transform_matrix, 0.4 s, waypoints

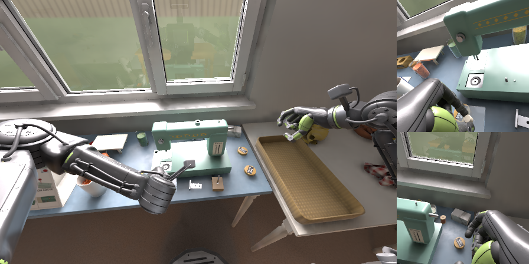R 417 -328 320, 9 49 -87, 98 -18 0, 25, tips 17 19 106, 16 75 108, 6 43 74, -10 40 66, -21 39 60. L 367 75 139, 12 -18 -98, -83 -56 0, 3, tips 16 -33 125, 16 -58 125, 7 -44 67, -10 -42 60, -21 -41 54. Base. Camera 105 -12 636, 73 -8 -68, -11 -99 0
right matrix: 0.156 0.983 0.092 0.417 0.851 -0.182 0.492 -0.328 0.501 0.002 -0.865 0.320; gripper: 0.025; thumb: 0.017 0.019 0.106; index: 0.016 0.075 0.108; middle: 0.006 0.043 0.074; ring: -0.010 0.040 0.066; little: -0.021 0.039 0.060
left matrix: 0.543 -0.831 0.123 0.367 -0.811 -0.557 -0.180 0.075 0.218 -0.002 -0.976 0.139; gripper: 0.003; thumb: 0.016 -0.033 0.125; index: 0.016 -0.058 0.125; middle: 0.007 -0.044 0.067; ring: -0.010 -0.042 0.060; little: -0.021 -0.041 0.054
base: 0.000 0.000 0.000

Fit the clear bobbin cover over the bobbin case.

right matrix: 0.156 0.983 0.092 0.417 0.852 -0.182 0.492 -0.328 0.500 0.001 -0.866 0.320; ring: -0.010 0.040 0.065
left matrix: 0.543 -0.831 0.123 0.424 -0.811 -0.557 -0.181 0.104 0.218 -0.001 -0.976 0.118; gripper: 0.000; thumb: 0.015 -0.038 0.124; index: 0.016 -0.053 0.124; middle: 0.007 -0.044 0.068
